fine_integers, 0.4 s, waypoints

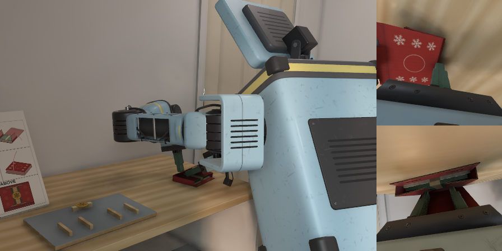R 500 154 31, 70 50 -51, -58 81 0, 50. L 545 189 31, -21 -16 -96, 77 58 -27, 0. Base. Camera -724 651 450, 92 -35 -18, -35 -94 4
49982,15351,3082,-6501,20310,3711,5008,54486,18867,3126,-13365,-26864,3624,0,0,0,0

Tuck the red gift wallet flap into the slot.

50351,15272,1909,-6580,20576,3482,5026,53824,18151,3016,-13444,-26739,3740,28,-6,-1,-1
